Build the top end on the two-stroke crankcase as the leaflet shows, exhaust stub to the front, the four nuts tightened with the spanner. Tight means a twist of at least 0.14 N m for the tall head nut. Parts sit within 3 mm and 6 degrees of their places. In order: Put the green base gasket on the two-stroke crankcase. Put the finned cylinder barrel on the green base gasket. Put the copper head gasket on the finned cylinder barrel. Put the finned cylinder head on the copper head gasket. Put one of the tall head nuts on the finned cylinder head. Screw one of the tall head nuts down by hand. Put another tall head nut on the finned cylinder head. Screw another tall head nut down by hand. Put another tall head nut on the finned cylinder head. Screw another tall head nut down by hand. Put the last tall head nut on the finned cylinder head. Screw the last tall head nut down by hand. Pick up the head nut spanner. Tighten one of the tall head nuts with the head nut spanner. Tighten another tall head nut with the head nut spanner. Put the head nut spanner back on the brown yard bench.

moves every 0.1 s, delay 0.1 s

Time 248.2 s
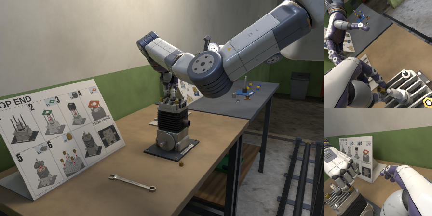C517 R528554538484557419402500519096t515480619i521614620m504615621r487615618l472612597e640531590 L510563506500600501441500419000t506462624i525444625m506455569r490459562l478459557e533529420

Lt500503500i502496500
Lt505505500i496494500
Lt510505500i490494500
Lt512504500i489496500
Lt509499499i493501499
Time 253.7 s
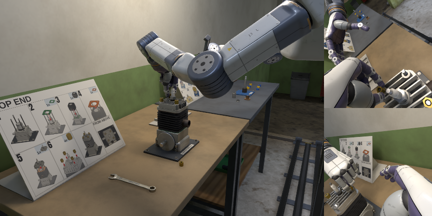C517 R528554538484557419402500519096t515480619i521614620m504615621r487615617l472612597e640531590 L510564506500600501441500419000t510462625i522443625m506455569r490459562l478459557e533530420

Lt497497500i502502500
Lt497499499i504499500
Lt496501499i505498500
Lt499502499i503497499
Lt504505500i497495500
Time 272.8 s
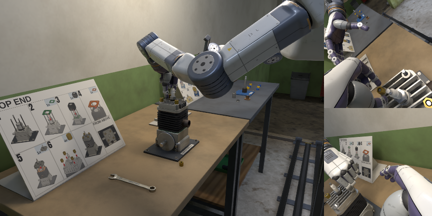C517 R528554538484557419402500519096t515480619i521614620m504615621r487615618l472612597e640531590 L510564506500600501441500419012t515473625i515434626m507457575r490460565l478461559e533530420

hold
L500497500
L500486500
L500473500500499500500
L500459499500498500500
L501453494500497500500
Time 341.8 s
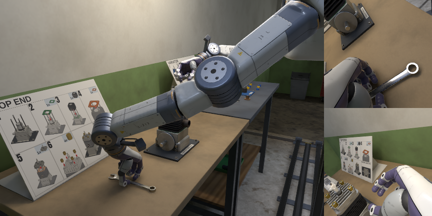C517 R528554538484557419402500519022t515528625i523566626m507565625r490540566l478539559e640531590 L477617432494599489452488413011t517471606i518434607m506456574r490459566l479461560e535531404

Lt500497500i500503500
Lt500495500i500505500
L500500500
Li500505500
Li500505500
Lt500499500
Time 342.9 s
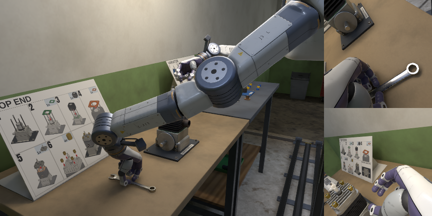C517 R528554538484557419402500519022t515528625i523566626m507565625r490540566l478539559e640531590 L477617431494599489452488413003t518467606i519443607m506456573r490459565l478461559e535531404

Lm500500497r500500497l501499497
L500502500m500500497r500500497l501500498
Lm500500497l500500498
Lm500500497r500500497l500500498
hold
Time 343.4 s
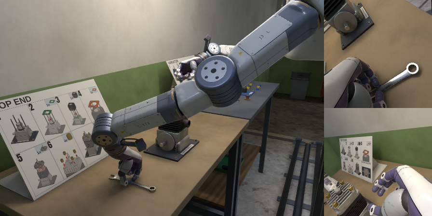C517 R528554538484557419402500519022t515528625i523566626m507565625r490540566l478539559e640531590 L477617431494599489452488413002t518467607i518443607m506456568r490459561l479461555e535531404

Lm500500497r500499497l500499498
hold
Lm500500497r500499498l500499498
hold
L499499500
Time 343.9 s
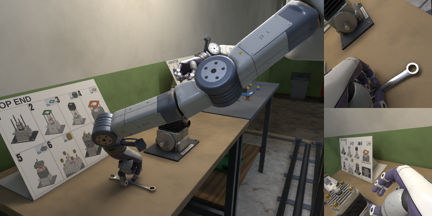C517 R528554538484557419402500519022t515528625i523566626m507565625r490540566l478539559e640531590 L477617431494599489452488413002t518467607i518443607m506456564r490458557l478459552e535531404

L500494500m500499499r499499499l500499499
L500489500
L500485499
L501486500
L501491500
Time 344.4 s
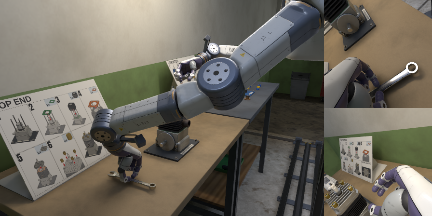C517 R528554538484557419402500519022t515528625i523566626m507565625r490540566l478539559e640531590 L477613431494599489452487413003t518467607i518443608m506455563r490458556l478458551e537532399

hold
hold
R504491508500500499500 L510496496
R508481515500501498500 L523491491500499500500
R513478521502503493500 L538488488
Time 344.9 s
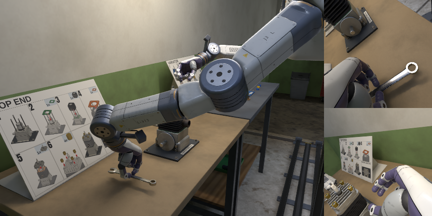C517 R528552540485557419402501519022t515528625i523566626m507565625r490540566l478539559e641528593 L479611431494599489452488413003t518467607i518443608m506455563r490458556l478458551e541534392

R516482522502505487500 L548486490501498500500
R515490520503506483500 L554487494501497500500
R512498516502507482500 L555489499501496499500
R510505513502507481500 L556491503501495499500
R509508511500507481500 L555491505501495499500e534493464
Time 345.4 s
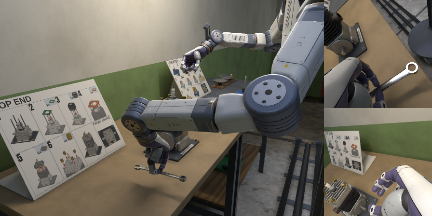C517 R536546549491562422407523529022t515528625i523566626m507565625r490540566l478539559e643515600 L504604427494599489456488411002t518467607i518443608m506455563r490458556l478458551e561537368

R509511509499507481500 L557491507501495499500
R509513507498507481500 L556491511501495499500
R509515507498507481500 L553493519501495499500
R509515506497507482500 L548493527501495500500
R509517506496506482500 L544494534501495500500t499492495r500499499
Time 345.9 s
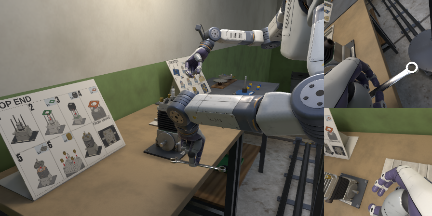C517 R541552553502561421424553539022t515528625i523566626m507565625r490540566l478539559e640514601 L532600433496599490464489407002t518467607i518443608m506455563r490458556l478458551e574534356

R509516506495506482500 L542494537501495499500
R510516507494507483500 L542494539501495499500
R510516507493507483500 L541494539501495499500
R511517506491507483500 L540494541501495500500
R510516505491507484500 L535494544501495500500e516528529
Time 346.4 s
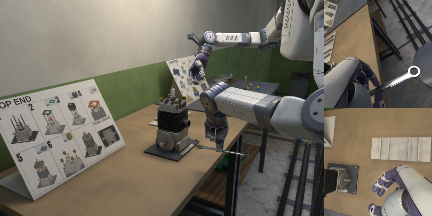C517 R546560556509550414449577539022t515528625i523566626m507565625r490540566l478539559e637516600 L553597451497600491473490404002t516466606i518442609m506455563r490457556l478458551e581542362

R509517505490507485500 L529494549501495500500e513531538
R508519504489507485500 L521493553500495500500e508531546
R508520503487506486500 L512493555500495500500e501528552
R507521501487506487500 L505493556501495500500i502508495e498524554
R506521500486507488500 L502494557501495500500t502493496e497521556
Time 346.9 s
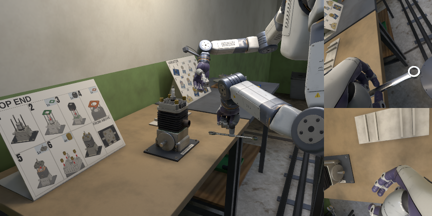C517 R550568558509529405475593526022t515528625i523566626m507565625r490540566l478539559e636521597 L565594477498600491481491402002t516466606i518442609m506455563r490457556l478458551e585556385

R505521499486507488500 L502493558501496500500e496516557
R505524499486507488500 L498494556501496500500e494511556
R505529497487507489500 L491494556501495500500e492506556
R503534493490505491500 L482495553501494500500
R500536491493503494500 L474496550501495500500
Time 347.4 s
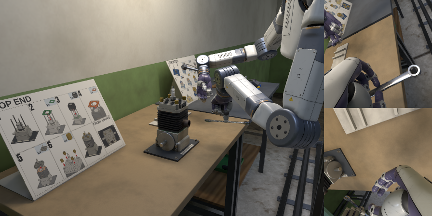C517 R553580556500505400496600505022t515528625i523566626m507565625r490540566l478539559e633530592 L564592505499600492490492401002t517466606i519442609m506455563r490457556l478458551e582561413

R498533491 L468498546501495500500
R498525493499501499500 L465499542501496500500
R499513496 L466501535501497501500e471486530
L469502527501498501500e464483519
L473504518e466484509
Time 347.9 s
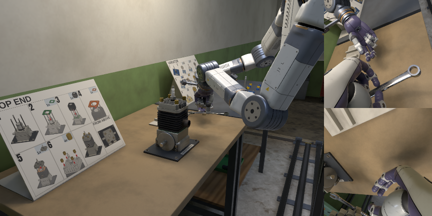C517 R552592553498499400500600499022t515528625i523566626m507565625r490540566l478539559e629535587 L548591527500600492496492400002t517466606i519442609m506455563r490457556l478458551e569556432

L478505511501499500500e478488507
L487504505e490494503
R500500500
hold
hold
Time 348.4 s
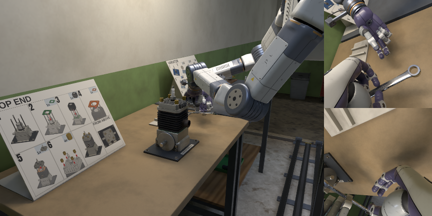C517 R552592553498500400500600500022t515528625i523566626m507565625r490540566l478539559e629535587 L541593531500600493497493400002t518466606i519442609m506455563r490457556l478458551e563552434

hold
R501499491500503500500
R503499483500505500500
R505499477500506500500
R504499476500505500500
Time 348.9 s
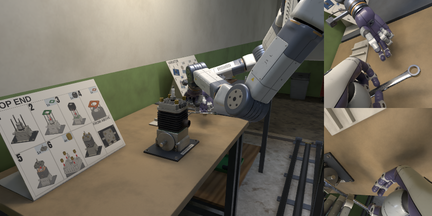C517 R552592549494500400500600500022t515528625i523566626m507565625r490540566l478539559e634536587 L541593531500600493498493400002t518466606i519442609m506455563r490457556l478458551e563552434

R501499476
R499499476
R498500476
R498500477
R499500480
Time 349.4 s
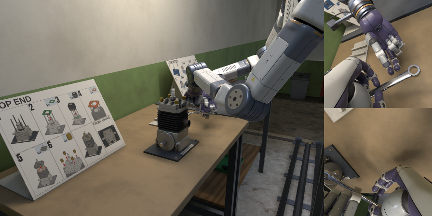C517 R552591537490500400500600500022t515528625i523566626m507565625r490540566l478539559e636538585 L541593531500600493498493400002t518466606i519442609m506455563r490457556l478458551e563552434

R499500484
R499500491
hold
R500500500
hold
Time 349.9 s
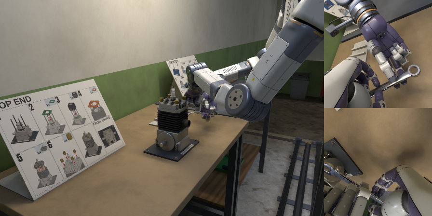C517 R552591531490500400500600500022t515528625i523566626m507565625r490540566l478539559e636539584 L541593531500600493498493400002t518466606i519442609m506455563r490457556l478458551e563552434

hold
Rt500506500i500495500m500495500
hold
Rt500506500i500494500m500495500
Rt500505500i500494500m500494500
Rt500505500i500494500m500495500
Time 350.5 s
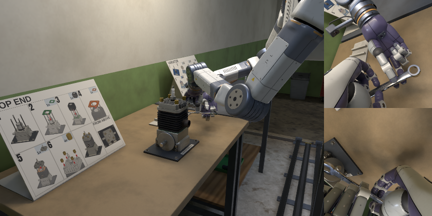C517 R552591531490500400500600500011t515534625i523560626m507560625r490540566l478539559e636539584 L541593531500600493498493400002t518466606i519442609m506455563r490457556l478458551e563552434

Rt500505500i500494500m500494500
Rt500505500i500494500m500494500
Rt500502499i500497499m500499499
Rt500506497i499497498m499498498
Rt501511495i499496497m499497497r500500497l501500497
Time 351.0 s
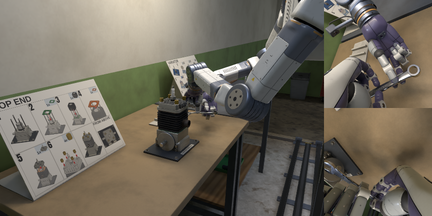C517 R552591531490500400500600500002t515537625i524554626m507554626r490540566l478539559e636539584 L541593531500600493497493400002t517466606i519442609m506455563r490457556l478458551e563552434

Rt501511496m499496498 Lt501494497i501508495
Ri499495498m500496498r500500497
Rr500500497l501501498
Rl501501498
Rr500500497l501501498
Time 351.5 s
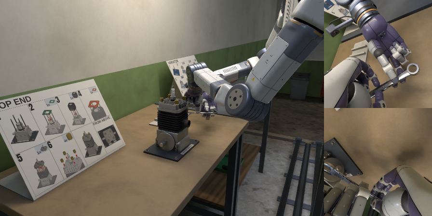C517 R552591531490500400500600500000t515539624i524554625m506554625r490540561l479540555e636539584 L541593531500600493498493400002t518466607i519443608m506455563r490457556l478458551e563552434

Rr500500497l500500498 Lt501495497i501506496
Lt500498499i500502499
Rr500501497l500500498 Lt500501500i500499500
Lt500504501i500497500
Lt500506501i500494500
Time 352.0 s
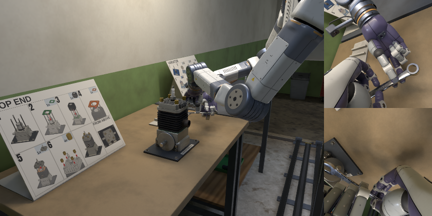C517 R552591531490500400500600500000t516539624i524555625m506554625r490541557l479540552e636539584 L541593531500600493497493400004t518468607i519442608m506455563r490457556l478458551e563552434

Ri499494498r500501499l500501499 Lt499509501i498488500m500501505r500502504l500502504
Lm500502507r500501504l500501503
Lt499503499i498494499m500502507r500502507l501502506
Ri498493498r499501499l500501499 Lm500500506r500500504l501500503
Lm500499504r500500504l500500503
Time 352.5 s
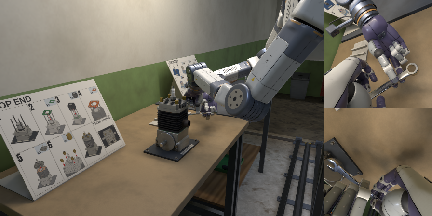C517 R552591531490500400500600500000t516539624i524555626m506554625r490542556l478541551e636539584 L541593531500600493498493400017t517476607i517430608m506457571r490459562l478460556e563552434

Lm500499503r500500502l500500502
Lr500500502
hold
L500499500r500500501l501500501
L500497500r500501501
L500488499
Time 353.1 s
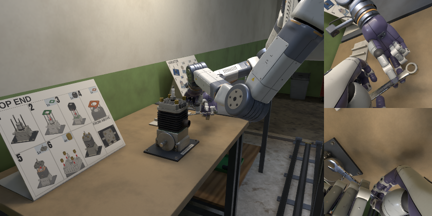C517 R552591531490500400500600500000t516539624i523555626m506554625r490542556l478542551e636539584 L541593531500600493497493400017t517476607i517430608m506457574r490459565l479460559e563552434

L501478497r500501501l500501501
L502466490
Rt500509497i499493497m500497499r500501500 L504461482
L507462472
L509467465
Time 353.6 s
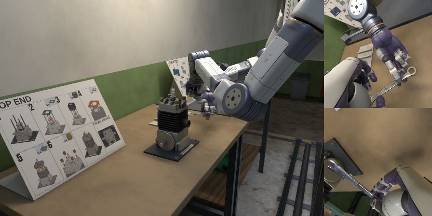C517 R552591531490500400500600500000t516539624i524555625m507554625r490543556l478542551e636539584 L542577524499600493498493400017t517476607i517430608m506456574r490460566l478461560e560552429

L509473464
L508478469e487495473
L506484476e486493477
L504488481
L503494490
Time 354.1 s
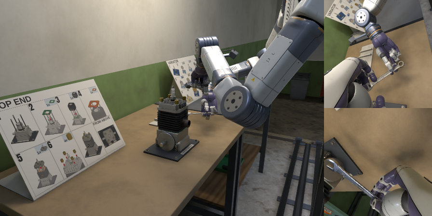C517 R552591531490500400500600500000t516539624i524555625m507554625r490543556l478542551e636539584 L546566510499600493498493400017t517476607i517430608m506456574r490460566l478461560e556551417

L501498496
hold
L500500500
hold
L498496495
L495489486
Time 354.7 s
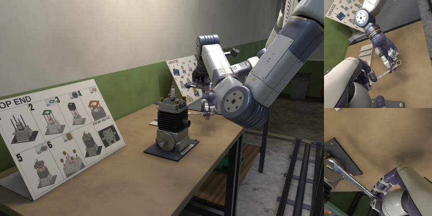C517 R552591531490500400500600500000t516539624i524555625m507554625r490543556l478542551e636539584 L546566509500600493497493400017t517476607i517430608m506456574r490460566l478461560e556551416

L490482474500499500500
L486476464500498499500
R500494499 L484476460501496495500
R502484499 L483481461502493491500
R503471497501499501500 L484489465503490487500
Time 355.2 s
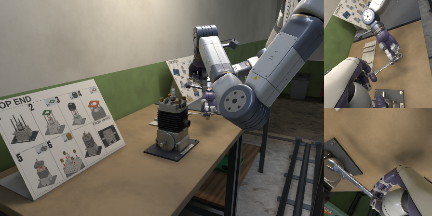C517 R552590531490500400500600500000t516539624i524555625m507554625r490543556l478542551e637538585 L540556494504600494501494400017t517476607i517430608m506456574r490460566l478461560e553548403

R504460495501496501500 L487495472504488486500
R503454490500491502500 L490499477504488485500
R502454486500485503500 L490501479504488485500
R500458480500482504500t499508498 L489502479504488485500
R498462474501481504500 L489502478503487486500e515504486
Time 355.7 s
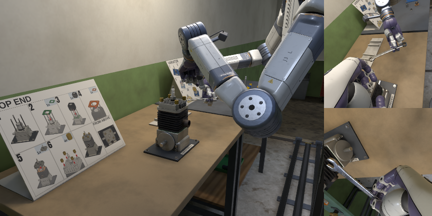C517 R554569527505501400497600501000t516539624i524555625m507554625r490543556l478542551e633532590 L535553481529596505521498402017t517476607i517430608m506456574r490460566l478461560e558548392

R495465470500481504500 L490501478504487486500e515504486
R493467468500480504500 L491501478505488486500e515503485
R490478468499482504500 L491501478506488486500e516502484
R486495467499483503500 L491502478506488486500e518503485
R484514472499488502500 L490502477507488487500e520503486
